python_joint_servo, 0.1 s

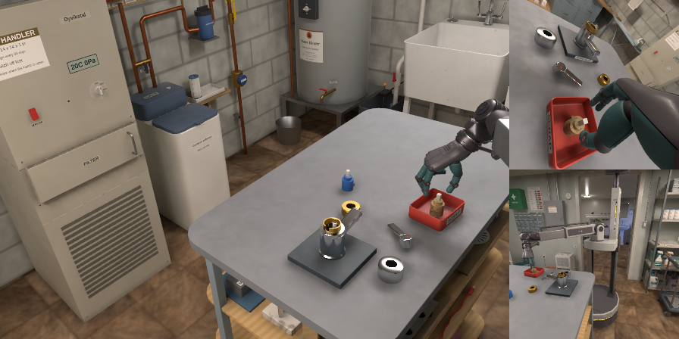R joints 41 86 190 37 -88 -96, 619 -340 964, 3 -1 -100, 61 80 1, 48, tips 15 16 122, 24 79 123, 7 79 123, -8 31 76, -18 32 68. Torso joints 708. Camera 75 590 1678, 71 -47 -53, -59 -80 -9
arm.servo_j([0.707, 1.505, 0.190, 0.654, -1.527, -1.674])
arm.gripper.move(0.048)
arm.move_thumb(0.015, 0.016, 0.122)
arm.move_index(0.024, 0.079, 0.123)
arm.move_middle(0.007, 0.079, 0.123)
arm.move_ring(-0.008, 0.031, 0.076)
arm.move_little(-0.018, 0.032, 0.068)
torso.move(0.708)

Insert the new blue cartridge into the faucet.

arm.servo_j([0.665, 1.520, 0.183, 0.694, -1.390, -1.647])
arm.gripper.move(0.049)
arm.move_thumb(0.015, 0.015, 0.122)
arm.move_ring(-0.008, 0.031, 0.077)
arm.move_little(-0.018, 0.032, 0.070)
